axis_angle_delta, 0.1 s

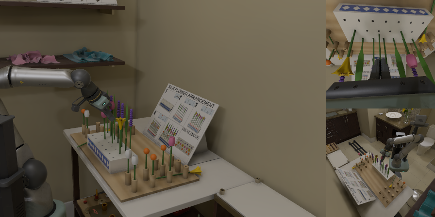R 275 -233 205, 47 -36 -81, 61 79 0, 3. Camera -920 -733 670, 93 21 -31, 24 -97 4

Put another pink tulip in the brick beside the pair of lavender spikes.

position: 0.0 0.0 -0.5; gripper: 0.0
